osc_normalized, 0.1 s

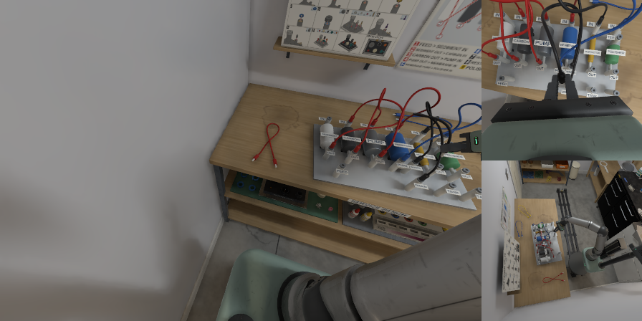R 514 -277 1016, 50 15 -85, 29 -96 1, 13. Base. Camera 2 174 1422, 56 19 -80, 32 -95 0

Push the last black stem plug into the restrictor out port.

[0.069, -0.140, -0.034, 0.062, -0.099, 0.115, 1.00, 0.000, 0.000, 0.000]
